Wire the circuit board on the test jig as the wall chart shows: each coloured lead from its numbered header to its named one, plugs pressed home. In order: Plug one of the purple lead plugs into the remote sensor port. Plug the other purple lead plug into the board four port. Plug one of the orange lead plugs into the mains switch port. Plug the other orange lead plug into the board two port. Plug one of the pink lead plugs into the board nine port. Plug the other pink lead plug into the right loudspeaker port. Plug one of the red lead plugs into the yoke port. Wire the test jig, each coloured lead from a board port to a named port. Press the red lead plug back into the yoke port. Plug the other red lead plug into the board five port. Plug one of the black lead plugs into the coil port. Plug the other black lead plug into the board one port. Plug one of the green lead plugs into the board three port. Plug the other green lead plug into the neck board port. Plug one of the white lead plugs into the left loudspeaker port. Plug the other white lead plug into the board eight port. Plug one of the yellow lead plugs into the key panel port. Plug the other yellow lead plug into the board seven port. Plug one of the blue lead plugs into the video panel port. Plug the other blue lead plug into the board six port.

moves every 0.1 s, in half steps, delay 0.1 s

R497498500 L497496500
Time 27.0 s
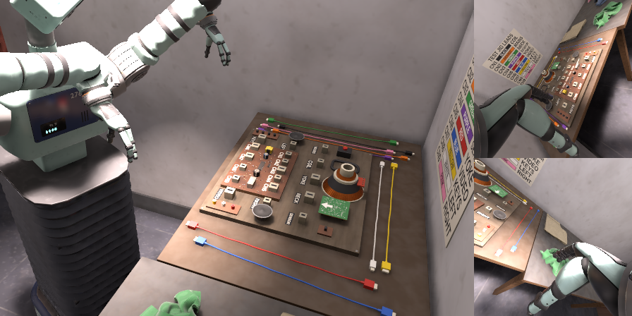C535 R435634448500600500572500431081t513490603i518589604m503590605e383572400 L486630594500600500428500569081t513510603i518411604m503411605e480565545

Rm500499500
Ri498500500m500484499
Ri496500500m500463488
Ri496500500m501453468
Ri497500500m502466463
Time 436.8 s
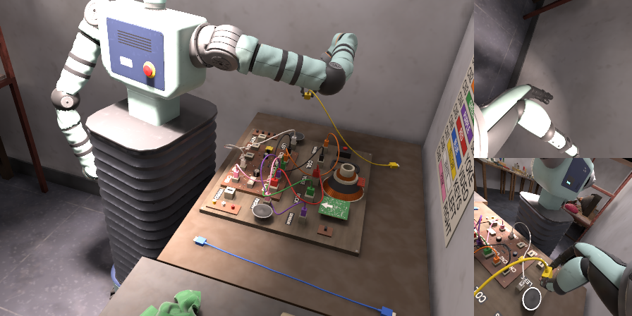C535 R565649571492594468403501525008t513525604i514554606m506538553e569615515 L387727599553466578535426443081t513510603i518411604m503410605e360656555

R416518554494518503500
R410536531499510501500
R417556500
R427572474
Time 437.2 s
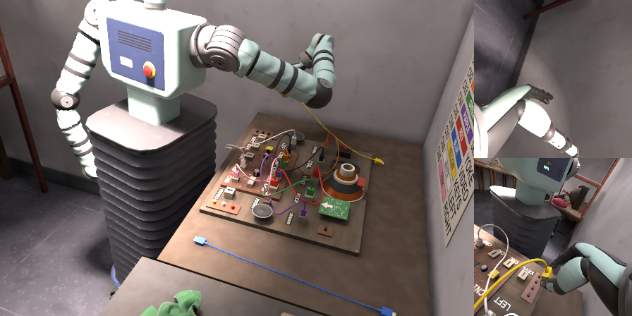C535 R546657578489593465406501534008t513525604i514554606m506538553e563630518 L387727599553466578535426443081t513510603i518411604m503410605e360656555

R440578455
R448578447
R455576446e457546441
R461570449
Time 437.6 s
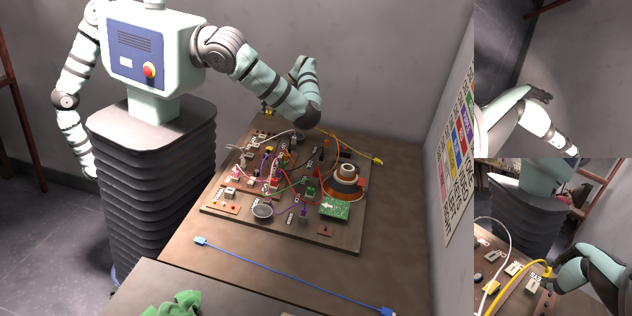C535 R534675567488593466406500534008t513525604i514554606m506538553e554642506 L387727599553466578535426443081t513510603i518411604m503410605e360656555

R469556457t502513496i501487496
R478538469t502512497i501488497
R486522483t502510497i501489497
R493510493t502509498i501492498
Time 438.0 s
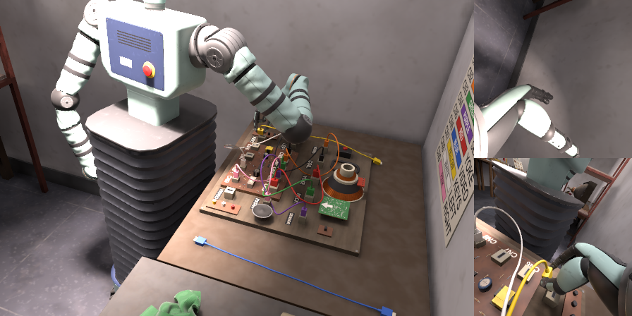C535 R529684560488593466406500534008t513525604i513555606m506537553e549645499 L387727599553466578535426443081t513510603i518411604m503410605e360656555

Rm500500501
Rt501509498
hold
hold
hold
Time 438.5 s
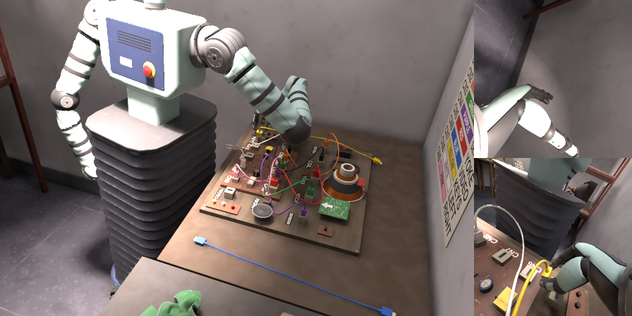C535 R529685560488593466406500534009t514525605i513555606m506537554e549645498 L387727599553466578535426443081t513510603i518411604m503410605e360656555

hold
hold
hold
hold
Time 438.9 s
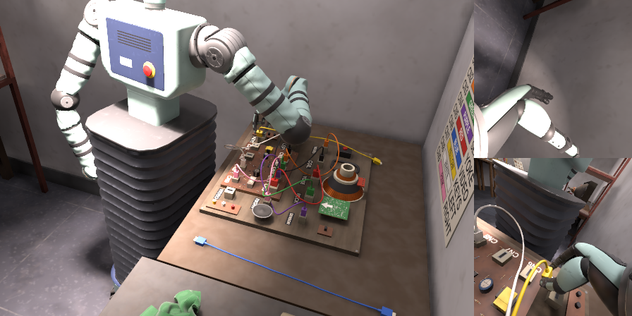C535 R529685560488593466406500534009t514525605i513555606m506537554e549645498 L387727599553466578535426443081t513510603i518411604m503410605e360656555

hold
R504508507500504503500
R508518511500508503500t500509498i501491498m500500501
R507520510501506501500
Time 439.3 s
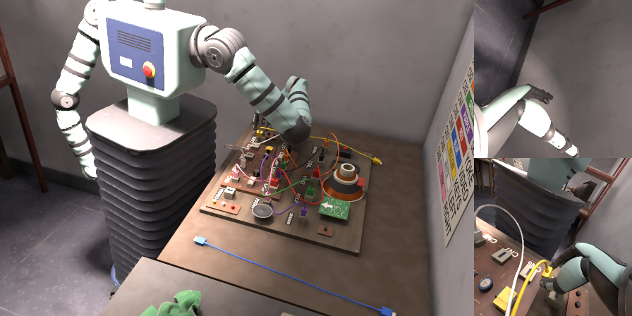C535 R530686561486593466407499536009t514525605i513555606m506537554e548646499 L387727599553466578535426443081t513510603i518411604m503410605e360656555

R503516506
R501506507507500496500
R503498511516500493500
R503494511520500492500t500508498
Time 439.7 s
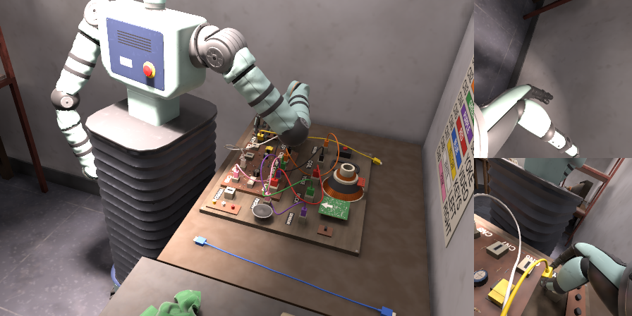C535 R531689562487595471407499537008t513525605i513555606m506537555e547648498 L387727599553466578535426443081t513510603i518411604m503410605e360656555

R503494509520502492500
R503496509518502493500
R503498509517500492500
R503498506513500493500
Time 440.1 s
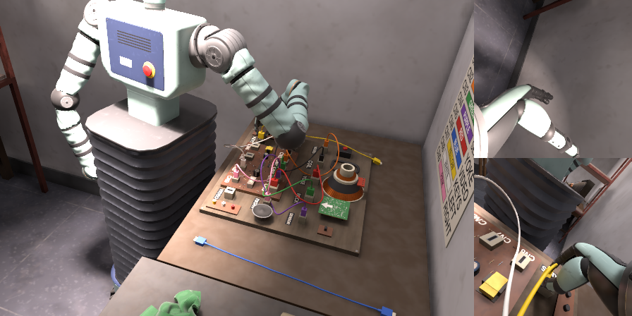C535 R531689565492599485407498538008t513525605i513555606m506537555e544649495 L387727599553466578535426443081t513510603i518411604m503410605e360656555

R501498504509500497500t500507498i501488497
R500496503t500509498i501487497
R500492503t500508498i501489497m500500499
R500484503e499502501
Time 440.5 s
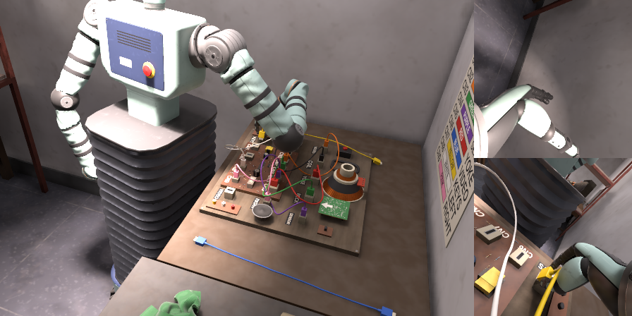C535 R532689565494599490407498537009t513524605i512554606m506537555e543649494 L387727599553466578535426443081t513510603i518411604m503410605e360656555

R500476503i502489497
R503484509t501510498
R504496516t501509498m500500501
R504502513
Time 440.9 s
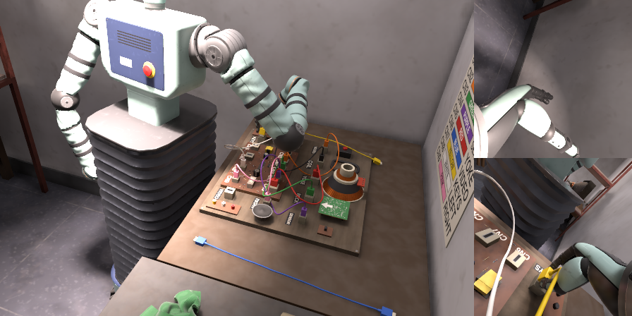C535 R532686567495599490407499538009t513524605i513553606m506537554e544649496 L387727599553466578535426443081t513510603i518411604m503410605e360656555

R501504507
R500502503
hold
hold
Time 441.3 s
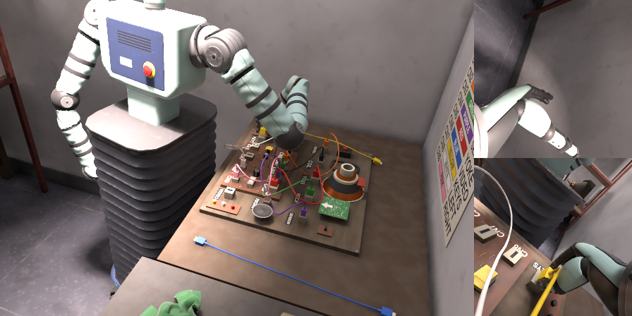C535 R533687568494599490407498537009t513524605i513553606m506537555e544649496 L387727599553466578535426443081t513510603i518411604m503410605e360656555

R497498503510498490500
R494498503516496482500
R494500500510498487500
R497502500504500496500
